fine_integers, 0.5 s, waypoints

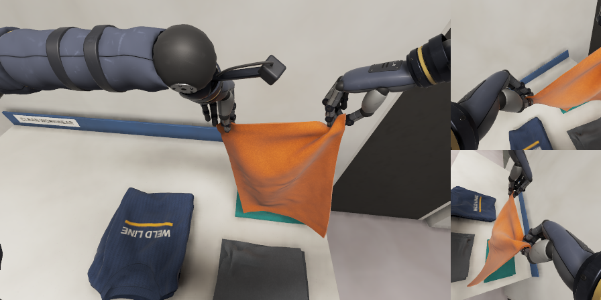R 466 -188 1324, 3 4 -100, 51 86 5, 0, tips 16 44 122, 21 58 125, 4 56 123, -13 53 122, -28 55 109. L 472 38 1299, 3 -11 -99, -100 4 -3, 0, tips 16 -37 126, 25 -52 126, 5 -51 126, -13 -47 122, -27 -49 109. Base. Head 6 49. Camera 128 8 1601, 66 7 -75, 10 -100 0
46575,-18815,132414,8359,30117,770,0,1557,4406,12188,2086,5806,12529,370,5582,12328,-1265,5280,12157,-2754,5469,10943,47183,3766,129871,21328,-22287,1511,0,1616,-3697,12557,2477,-5190,12623,466,-5052,12573,-1257,-4702,12184,-2710,-4882,10949,0,0,0,988,8493

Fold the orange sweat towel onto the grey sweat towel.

47150,-20118,131782,10427,29438,766,0,1783,5992,11476,2006,4495,12021,431,5272,12228,-1265,5274,12158,-2747,5466,10944,47446,2671,131810,22298,-22635,542,0,1825,-6773,11196,1884,-3381,11813,457,-4257,12077,-1254,-4735,12178,-2703,-4878,10949,2,0,0,973,8504
